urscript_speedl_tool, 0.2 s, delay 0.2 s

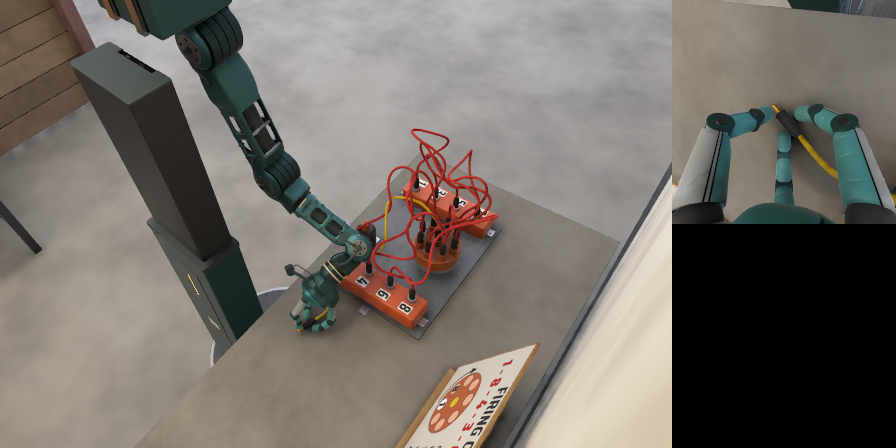R -162 1156 642, -39 88 -27, 73 47 50, 31, tips 0 -24 153, 21 12 153, -21 12 152. Base. Camera 1180, -6 77 64, 100 8 0

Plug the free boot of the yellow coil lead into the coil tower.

speedl(in_tool([0.000, 0.000, 0.000, 0.00, 0.00, 0.00]), a=5)
rq_move(255)
set_thumb([0.000, 0.027, 0.000])
set_index([-0.069, -0.041, -0.048])
set_middle([0.069, -0.041, -0.050])
set_base([0.000, 0.000, 0.00])
